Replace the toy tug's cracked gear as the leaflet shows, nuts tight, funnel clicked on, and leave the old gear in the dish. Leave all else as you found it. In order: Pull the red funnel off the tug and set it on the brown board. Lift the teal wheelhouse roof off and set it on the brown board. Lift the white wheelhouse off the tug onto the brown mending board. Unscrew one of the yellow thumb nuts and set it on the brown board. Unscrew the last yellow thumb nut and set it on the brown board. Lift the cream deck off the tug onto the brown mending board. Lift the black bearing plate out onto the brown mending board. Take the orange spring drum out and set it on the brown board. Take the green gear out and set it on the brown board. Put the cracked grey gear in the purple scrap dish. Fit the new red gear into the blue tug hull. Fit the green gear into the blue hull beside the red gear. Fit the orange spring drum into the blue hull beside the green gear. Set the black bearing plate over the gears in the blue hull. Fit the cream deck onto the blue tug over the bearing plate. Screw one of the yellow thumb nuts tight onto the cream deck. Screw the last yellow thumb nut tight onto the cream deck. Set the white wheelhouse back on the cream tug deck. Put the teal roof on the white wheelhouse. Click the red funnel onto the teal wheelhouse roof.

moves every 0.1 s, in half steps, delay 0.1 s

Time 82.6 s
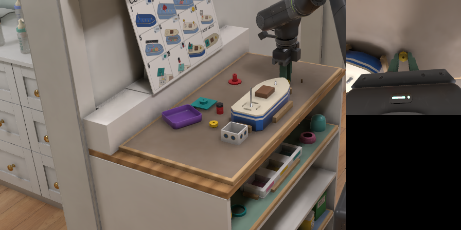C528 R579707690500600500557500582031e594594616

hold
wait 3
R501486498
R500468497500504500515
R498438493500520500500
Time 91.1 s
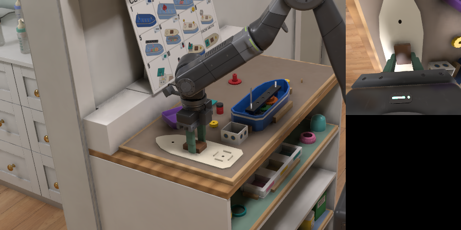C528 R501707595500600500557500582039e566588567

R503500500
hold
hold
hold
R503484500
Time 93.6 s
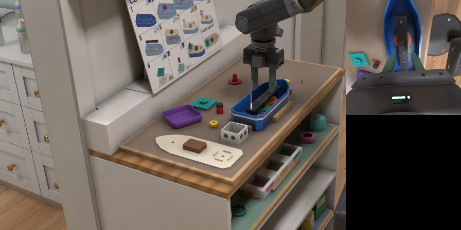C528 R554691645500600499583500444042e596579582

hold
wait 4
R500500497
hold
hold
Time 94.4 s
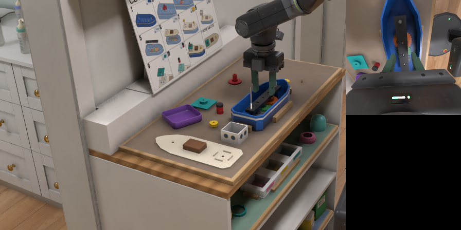C528 R554693645500600500583500444042e595579583

hold
R501510498
R501520498
R501524498
R501520498
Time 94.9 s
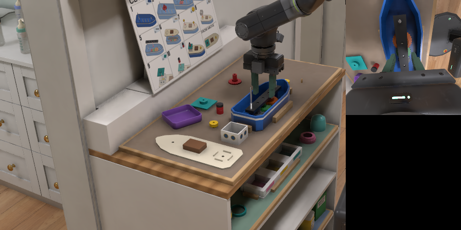C528 R554696645500600499583499444042e593580584

R501512498
hold
hold
R500498497502500501460
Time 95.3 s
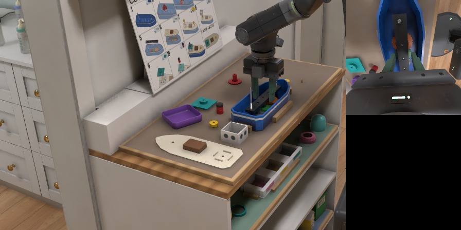C528 R554698645500600499583499444042e592580585

R500498497502500501460
R501498498500500500460
hold
R501500498500500500466
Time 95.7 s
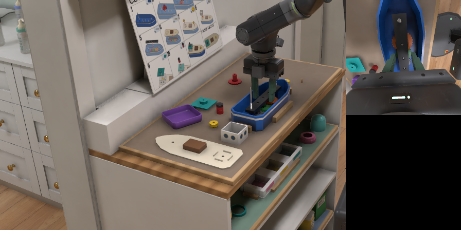C528 R554698645500600500583500444027e593580585

hold
hold
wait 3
R501494498
R501484498
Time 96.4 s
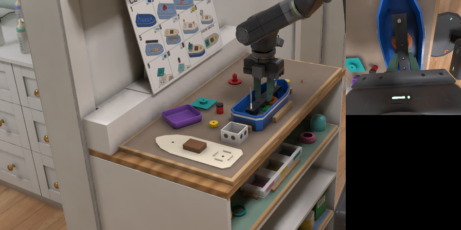C528 R554698644500600500583500444027e593580584

R500466500
R500450500
R501438498
R501432498
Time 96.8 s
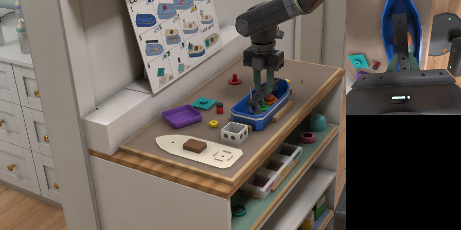C528 R554688645500600500583500444027e597578581

R501432498
R499440502
R498462517
R499486538
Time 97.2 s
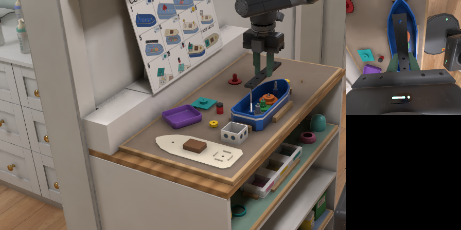C528 R554676646500600500583500444027e600577577

R495510567
R493526589
R492536598
R492540598
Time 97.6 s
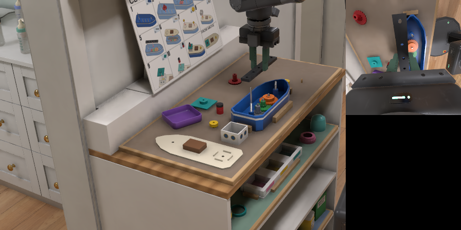C528 R552681663500600499583499444027e593582591

R493548594
R495558588
R494572574
R496582557
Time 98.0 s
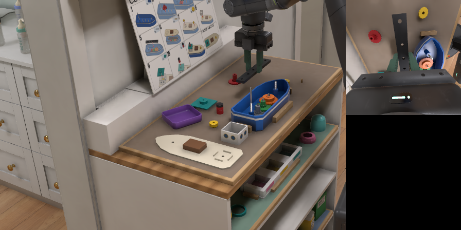C528 R551694682500600499583499444027e585592608

R498576533
R500562513
R500538500
R500520497
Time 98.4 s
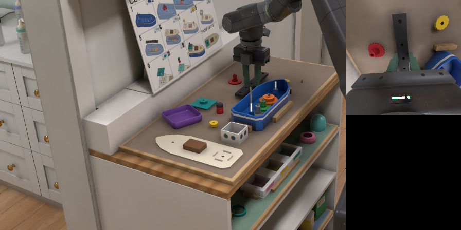C528 R550707687500600500583500444027e581599615

R500506497
R500500497500502500500
hold
hold
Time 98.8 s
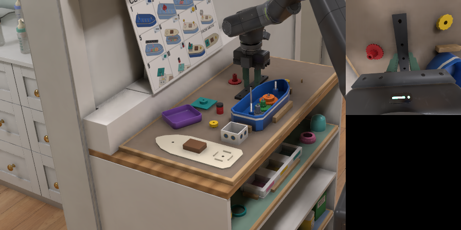C528 R550708687500600500582500443027e580599615

R501500498500500500515
hold
hold
hold
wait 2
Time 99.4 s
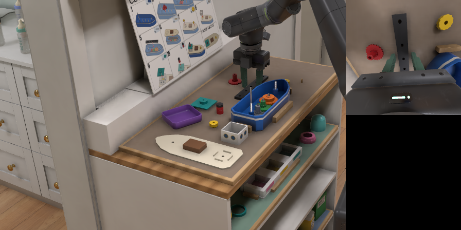C528 R550708687500600500582500443042e580599616

R501496496
hold
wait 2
R501484498
R501466496500500500507
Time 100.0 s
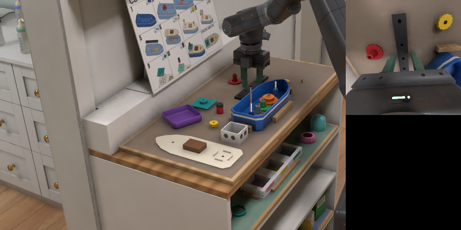C528 R550707687500600500582500443042e581599615

R503438484
R506420468
R515426439
R522448413
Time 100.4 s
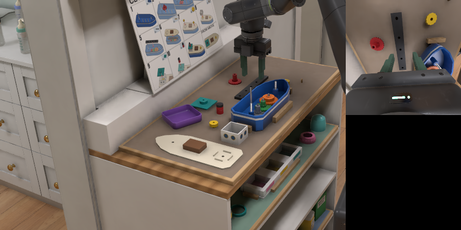C528 R552693681500600500582500443049e586591606

R523472396
R523490393
R524502399
R522506413
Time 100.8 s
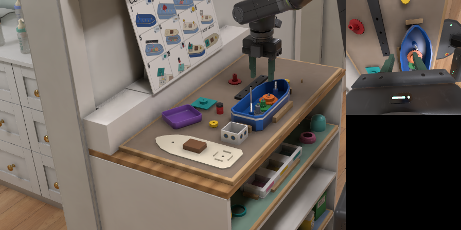C528 R557690659500600500582500443049e593582590

R514510444
R505514473
R501510490
hold
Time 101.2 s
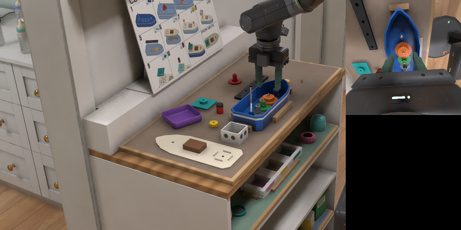C528 R559693651500600500582500443049e595580586

hold
R501508498
R501518498
R500530500
R500538500
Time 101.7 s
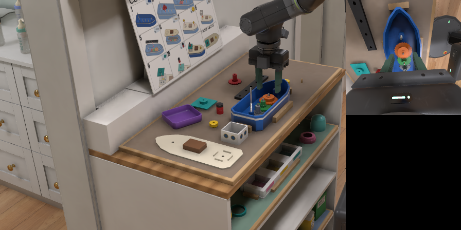C528 R559695651500600500582500443049e594581588

R501532498
R501520498
hold
hold
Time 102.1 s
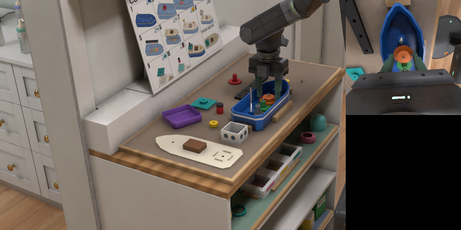C528 R559702651500600499582499443049e592582590

hold
R500498497502500501460
R500500497502500501460
R501500498500500500460
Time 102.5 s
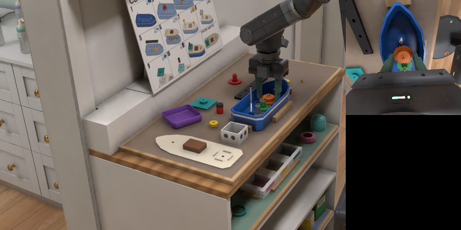C528 R559702651500600500582500443041e592582590

R501498498500500500460
R501498498
hold
hold
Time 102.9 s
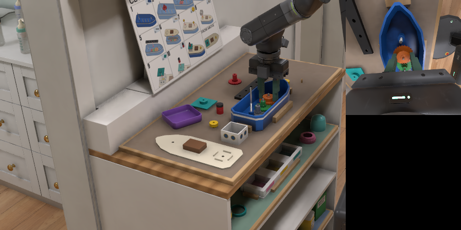C528 R559702651500600500582500443035e592582590

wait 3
R501492498
R501482498
R501468498
R501456498
R501450498
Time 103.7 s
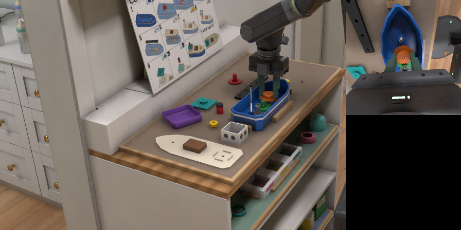C528 R559697651500600500582500443035e594580587

R499452502
R485466514
R468480531
R446494554
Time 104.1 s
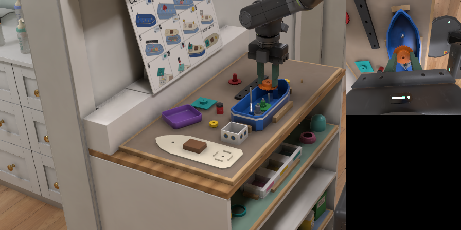C528 R558689653500600500582501443035e596580585

R430500569
R422508578
R421514580500500500500
R425528575
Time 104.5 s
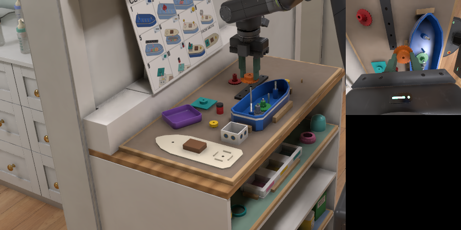C528 R542689669500600500582500443035e582590600

R436544566
R458556543
R479558521
R493542505
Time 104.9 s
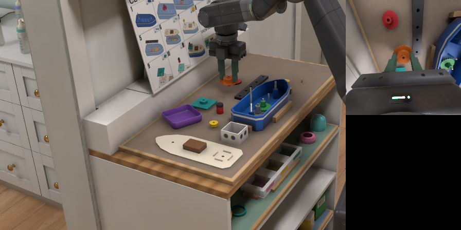C528 R530698680501600499582499443035e573599609

R500522500
R503506497
hold
hold
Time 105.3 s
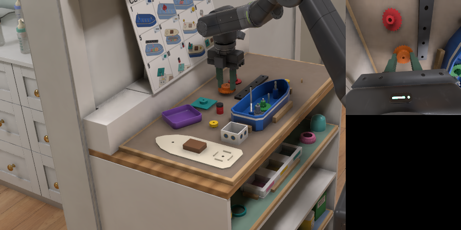C528 R529704681500600500582500443035e571601611

hold
R501498498500500500514
hold
hold
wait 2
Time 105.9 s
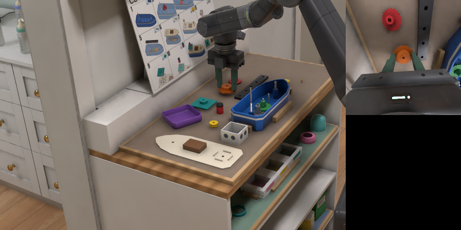C528 R529704681500600500582500443049e571601611

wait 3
R500486497
R501472496500500500479
R508464488
R517464475
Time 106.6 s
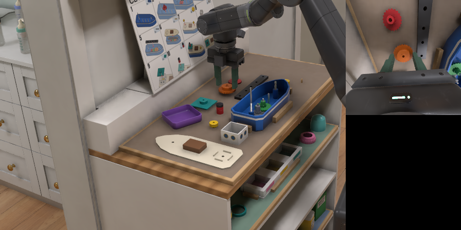C528 R529701681500600499582500443049e573599610

R532468448
R544470427
R553476414
R556480411
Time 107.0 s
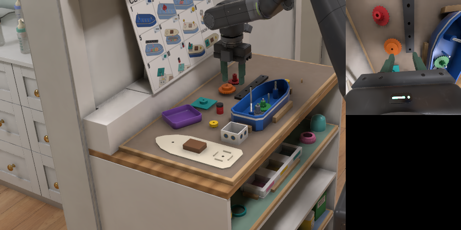C528 R537694669500600500582500443041e581589599

R556484411
R554486412
R549492421
R542496433
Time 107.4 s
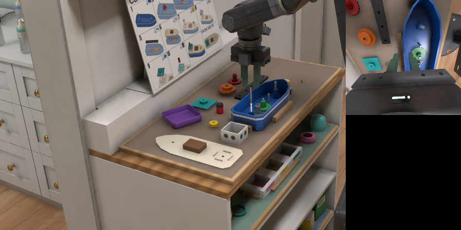C528 R548691651500600500582500443028e592581585

R527504460
R513510482
R504508493
hold
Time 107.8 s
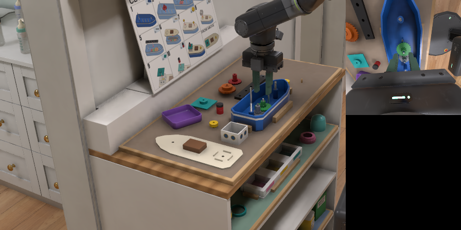C528 R553693644500600500582500443028e595579582

R501498498
hold
R500502500
R500510500
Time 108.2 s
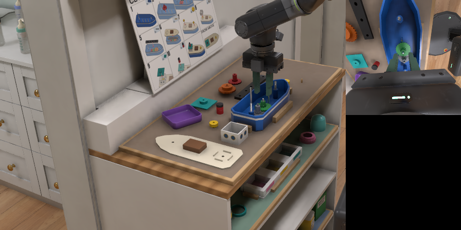C528 R553693644500600499582500443028e595579582

R503518500
R503528500
R501534498
R501530498
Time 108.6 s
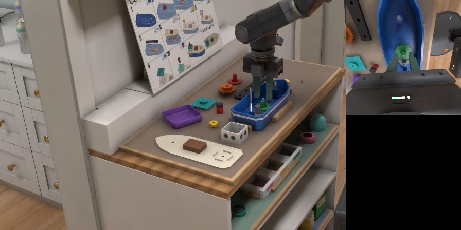C528 R554699644500600499582500443028e592580585

R501520498
R501508498
hold
hold
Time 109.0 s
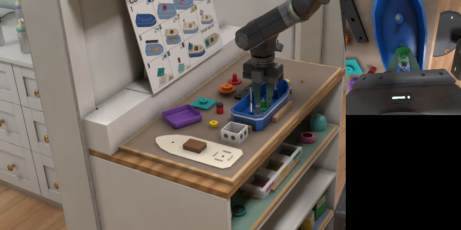C528 R554701644500600499582500443028e591581586

R501498498502500501472
hold
hold
hold
hold
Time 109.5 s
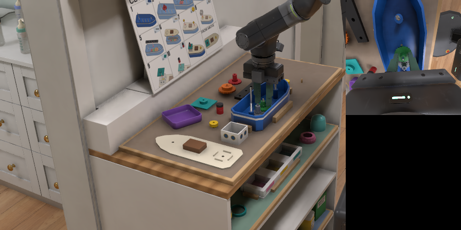C528 R554701644500600500582500443014e591581586

hold
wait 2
R500492500
R500484500
R501470498
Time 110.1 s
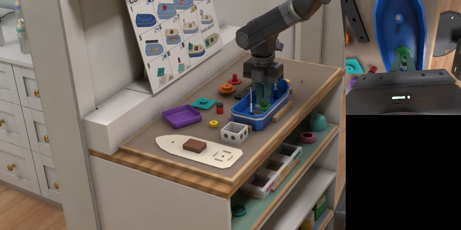C528 R553700644500600500582500443014e592581585

R500458497
R500450497
R497450500
R488462508
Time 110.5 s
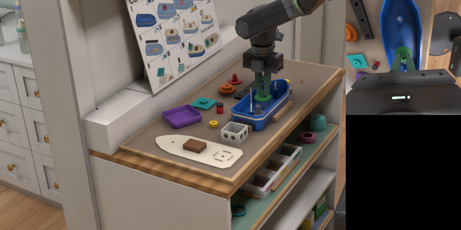C528 R553690644500600500582500443014e596578581

R472476521
R449488535
R434494546
R426506552
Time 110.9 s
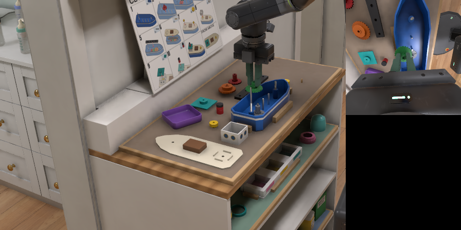C528 R543687651500600500582500443014e590581586

R429520549
R443546538500500500500
R464566524
R482564511
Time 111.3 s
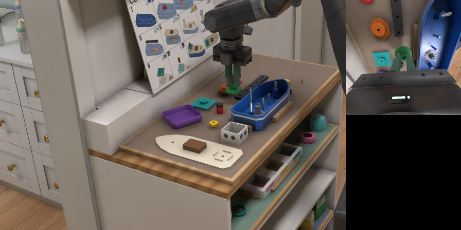C528 R531696659501600499582499443014e578590596

R495548503
R500530500
R501516498
hold
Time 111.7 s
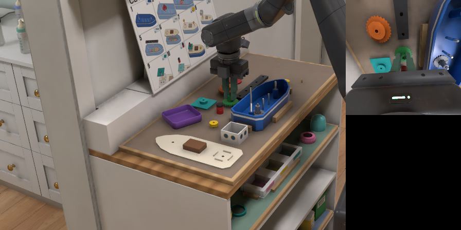C528 R530704660500600500582500443014e575592598

R503500497
hold
hold
R501500498500500500514
hold
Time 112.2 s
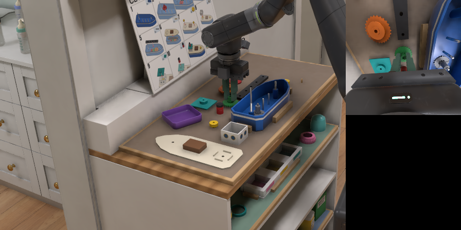C528 R530704660500600500582500443014e575592598

hold
hold
hold
hold
R501486498
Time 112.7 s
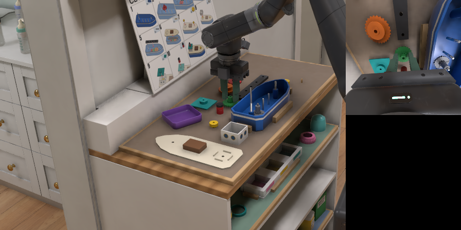C528 R530704660500600500582500443028e575592598

R503474497
R509460489
R515454479
R532456456
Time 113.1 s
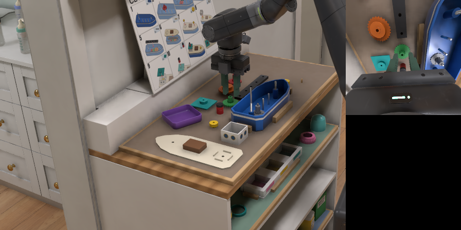C528 R532697658500600500582500443028e579589595

R546466437
R555476426
R557484425
R550492435
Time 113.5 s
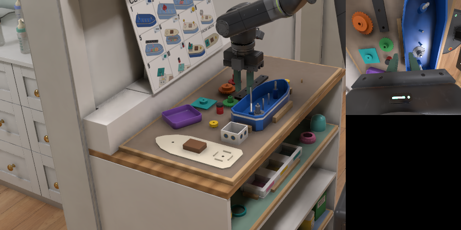C528 R543691644500600500582500443028e590581583

R540498447
R525506468
R510510485
R504508495
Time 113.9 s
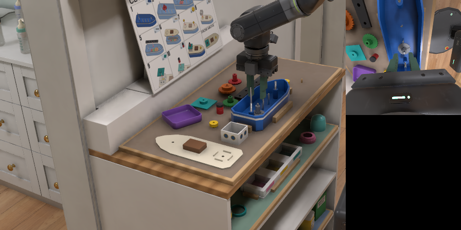C528 R548692637500600500582500443028e595578578

hold
hold
hold
R501508498
R501520498
